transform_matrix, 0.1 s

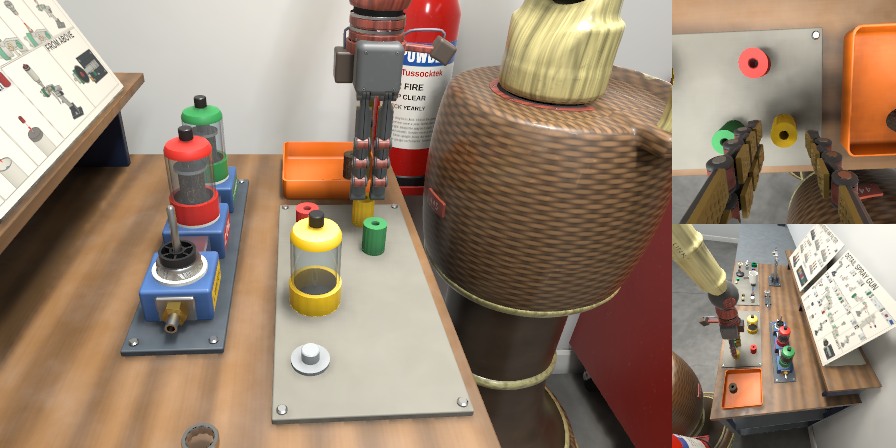R 369 102 941, 1 0 -100, -19 -98 0, 44. Camera 580 672 1242, -25 -81 -53, -96 27 3
matrix: 0.981 -0.194 0.005 0.369 -0.194 -0.981 0.001 0.102 0.005 -0.002 -1.000 0.941; gripper: 0.044

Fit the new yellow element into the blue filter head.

matrix: 0.981 -0.194 0.004 0.369 -0.194 -0.981 0.001 0.103 0.004 -0.002 -1.000 0.913
